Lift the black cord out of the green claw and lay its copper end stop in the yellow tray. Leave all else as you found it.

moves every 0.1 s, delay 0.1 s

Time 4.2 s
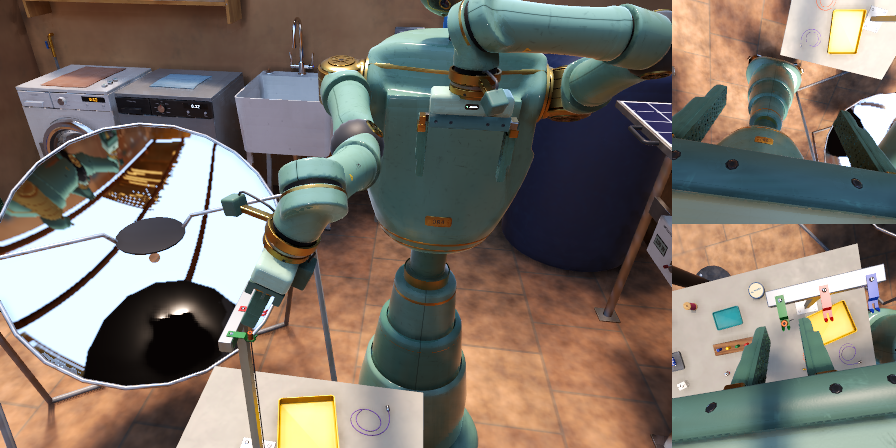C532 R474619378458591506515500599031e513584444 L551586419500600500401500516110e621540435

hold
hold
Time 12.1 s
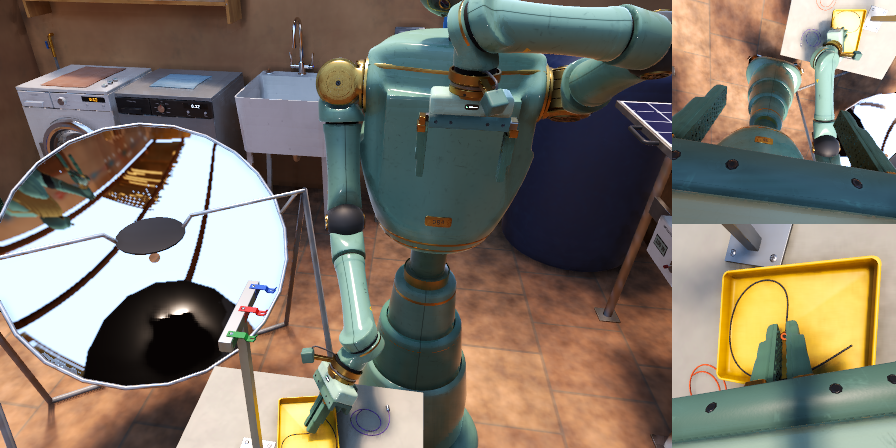C532 R490725406450579463466521592007e510651492 L551586419500600500401500516110e621540435

R501500500500500500511
hold
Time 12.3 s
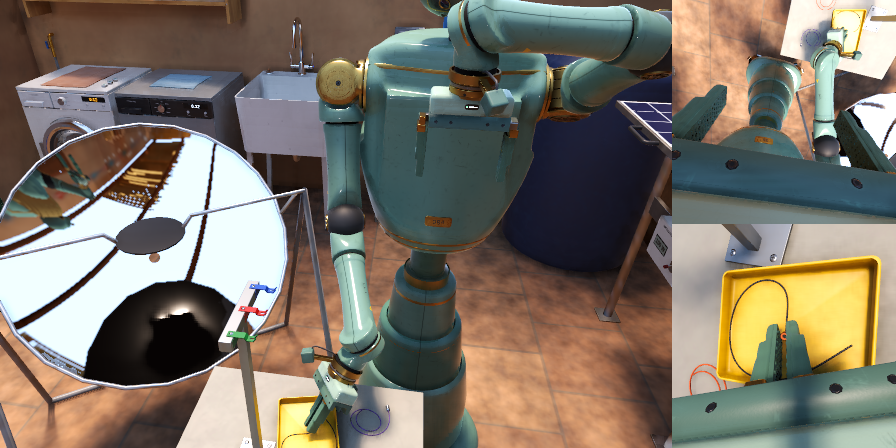C532 R490725406450579463466521592007e510651492 L551586419500600500401500516110e621540435

R500499500
hold
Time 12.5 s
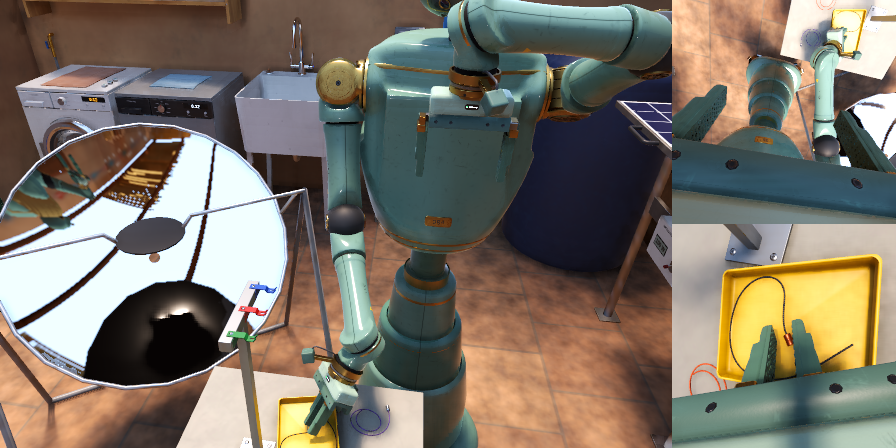C532 R490725406450579463466521592018e510651492 L551586419500600500401500516110e621540435

R499496501
R500490500
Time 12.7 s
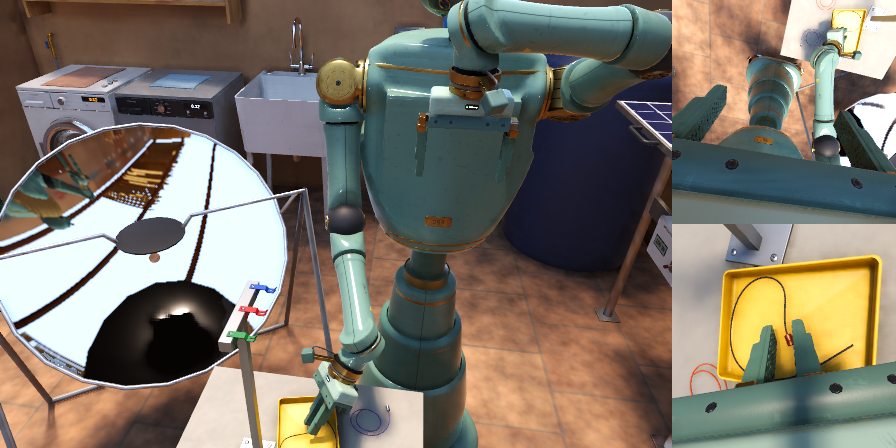C532 R490725406450579463466521592018e510651492 L551586419500600500401500516110e621540435

R500481500500500500503e496502507
R500472500e494503510
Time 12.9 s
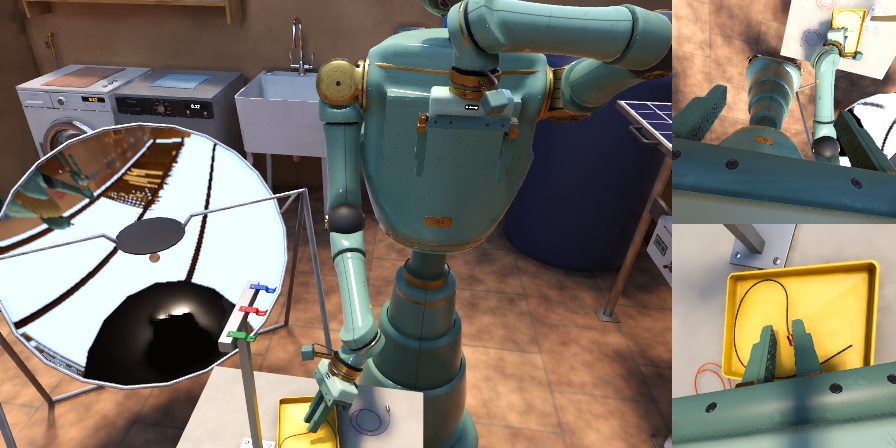C532 R490722406450579463466521592018e510652493 L551586419500600500401500516110e621540435

R499465500500500500517
R499459500
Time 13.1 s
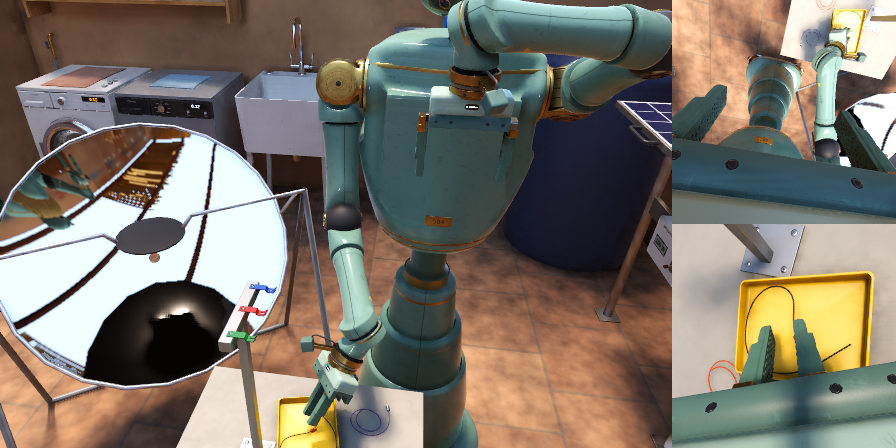C532 R490715406451579463466521592034e509652495 L551586419500600500401500516110e621540435

R499458499500500501510
R500464500
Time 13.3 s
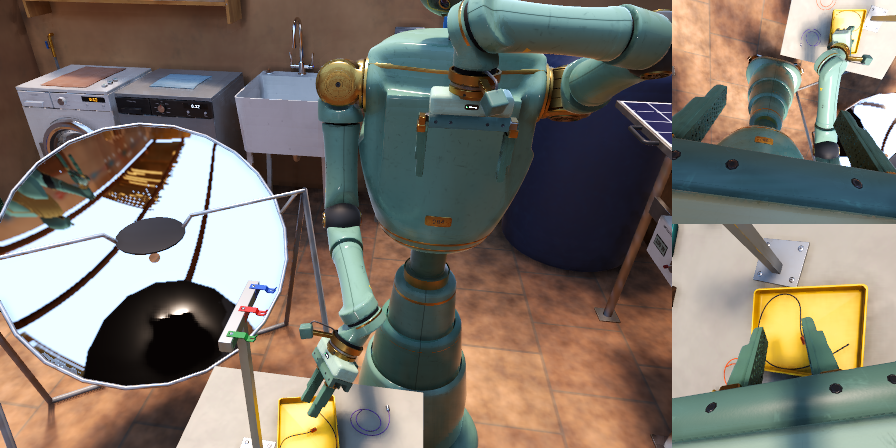C532 R490706406451579463466522592046e508653498 L551586419500600500401500516110e621540435

R500473500500500500504
R500482500
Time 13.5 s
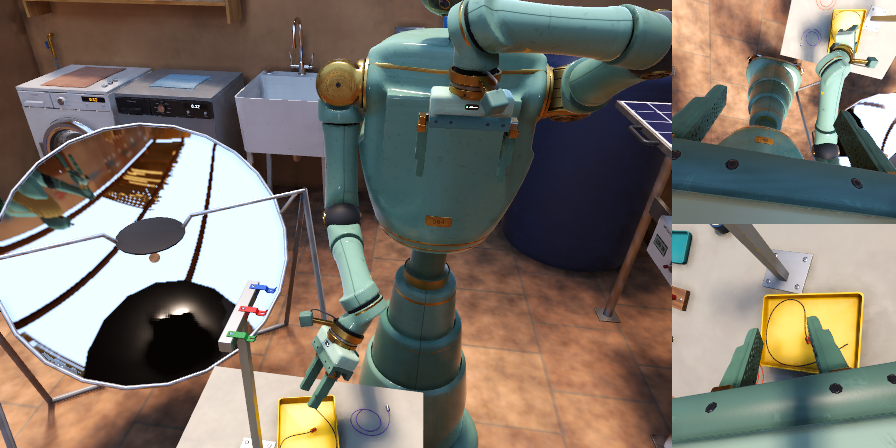C532 R490699406450579463466522591050e508654499 L551586419500600500401500516110e621540435

R499490500
R499495500
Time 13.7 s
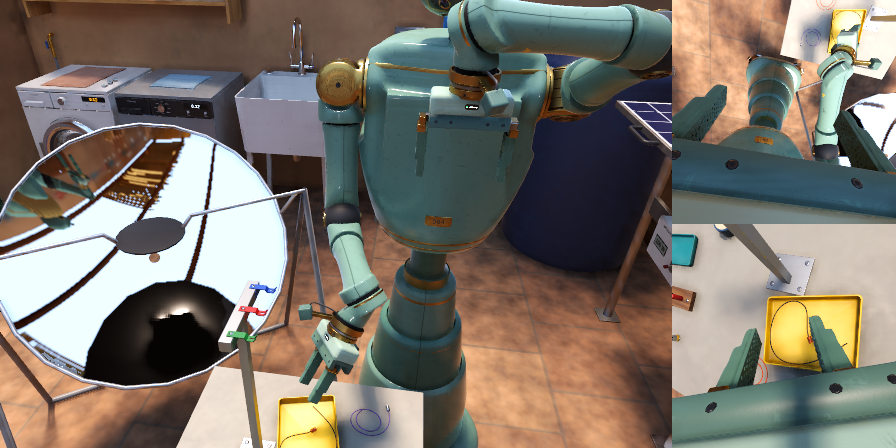C532 R490696406451579463466522591050e508654499 L551586419500600500401500516110e621540435

R500498500
hold
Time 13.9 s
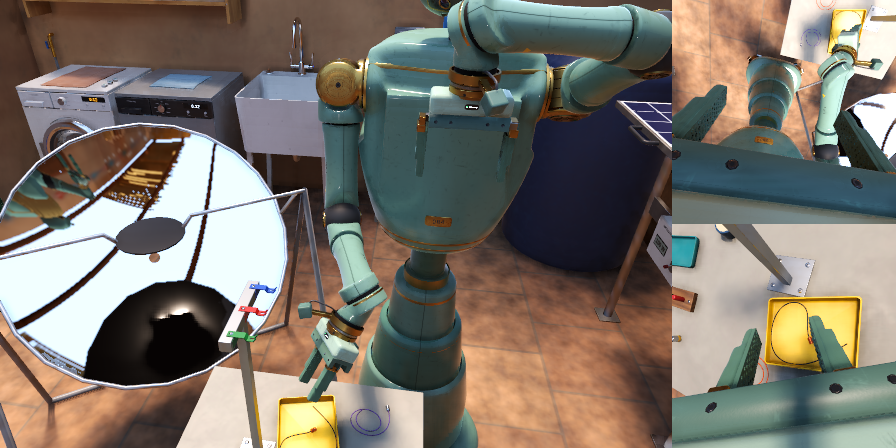C532 R490695406451579463466521592050e508654499 L551586419500600500401500516110e621540435

hold
hold
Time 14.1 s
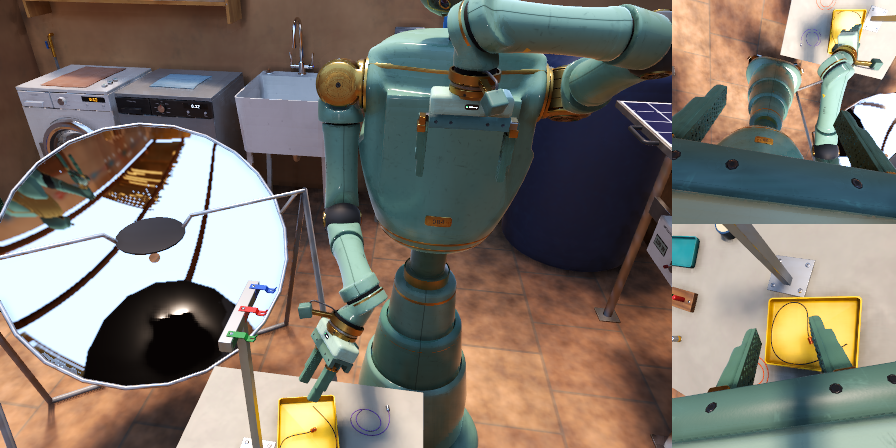C532 R490695406451579463466521592050e508654499 L551586419500600500401500516110e621540435

hold
hold
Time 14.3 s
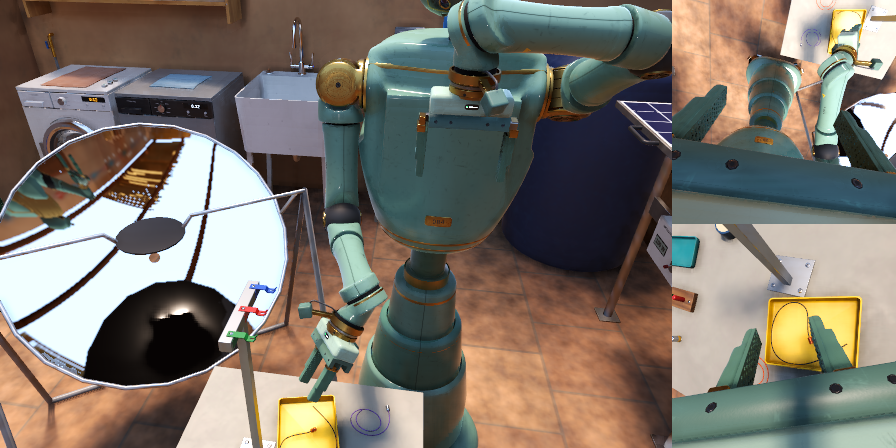C532 R490695406451579463466521592050e508654499 L551586419500600500401500516110e621540435

hold
hold
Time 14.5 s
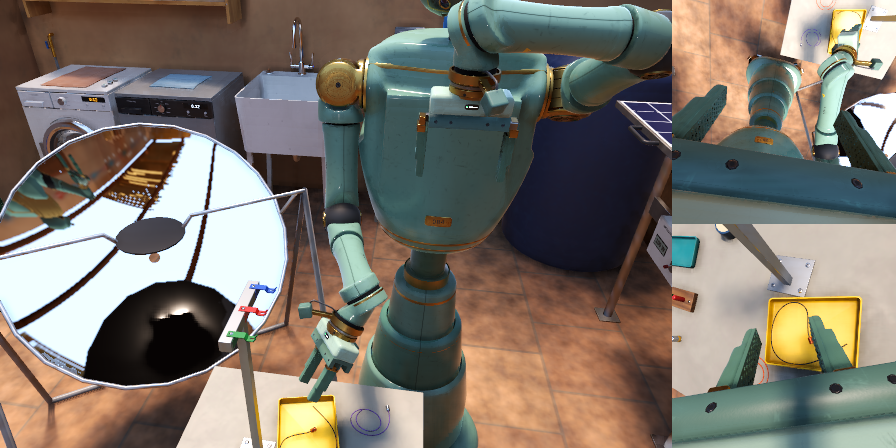C532 R490695406451579463466521592050e508654499 L551586419500600500401500516110e621540435

hold
hold
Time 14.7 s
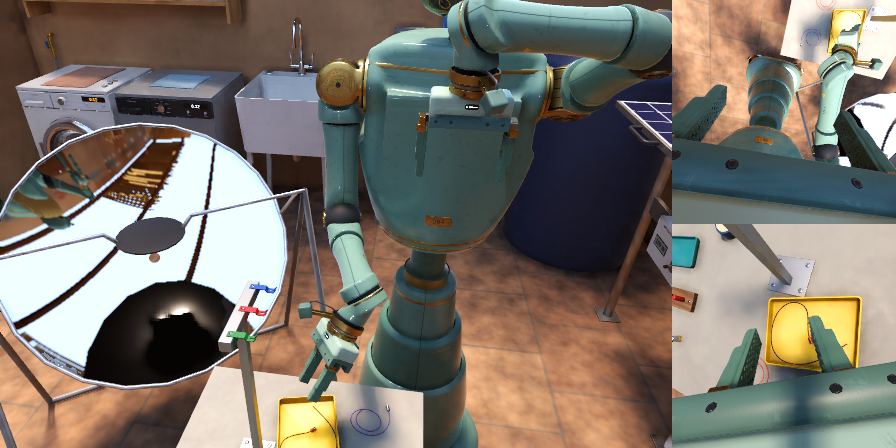C532 R490695406451579463466521592050e508654499 L551586419500600500401500516110e621540435

hold
hold
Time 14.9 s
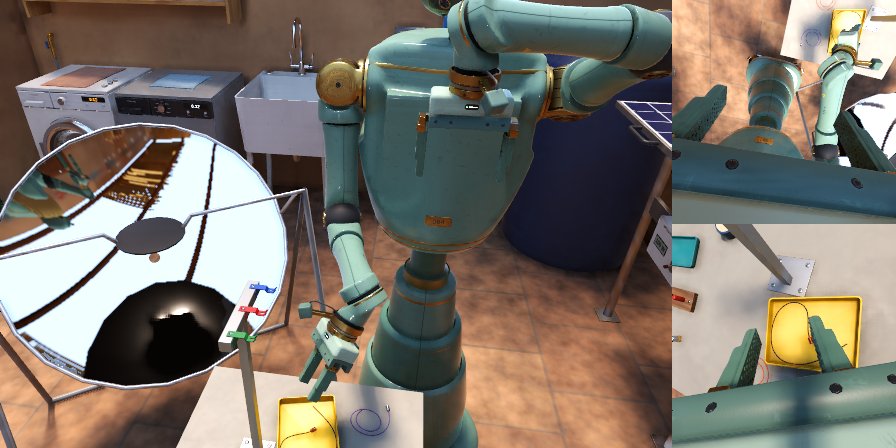C532 R490695406451579463466521592050e508654499 L551586419500600500401500516110e621540435

hold
hold
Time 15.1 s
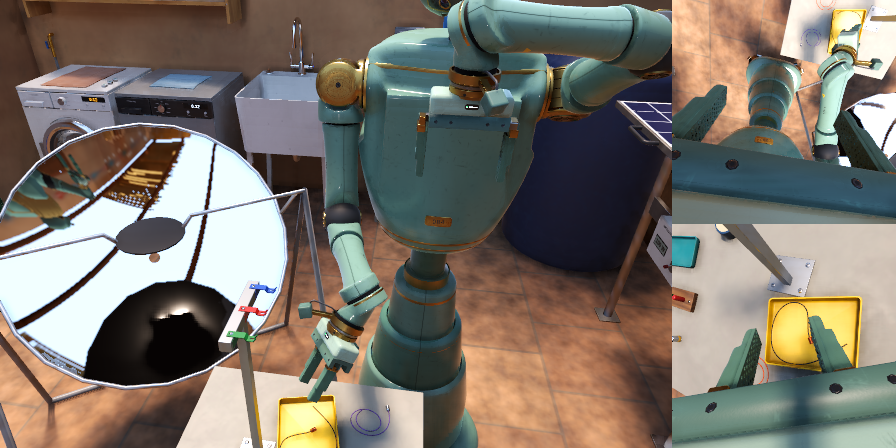C532 R490695406451579463466521592050e508654499 L551586419500600500401500516110e621540435

hold
hold
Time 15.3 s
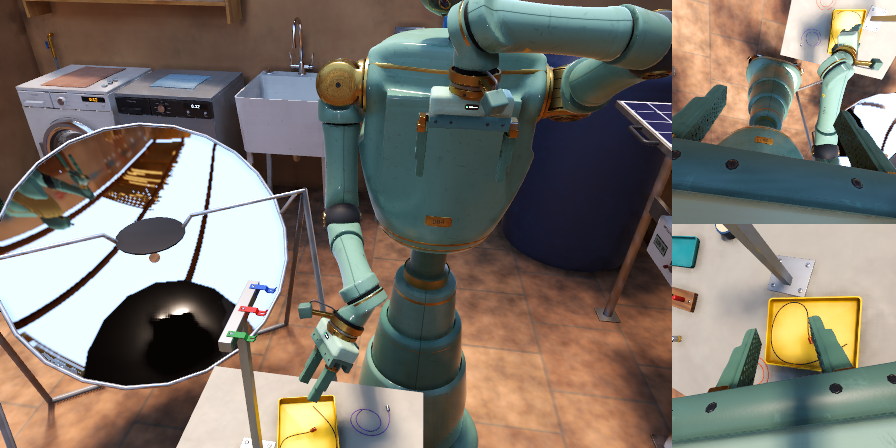C532 R490695406451579463466521592050e508654499 L551586419500600500401500516110e621540435

done
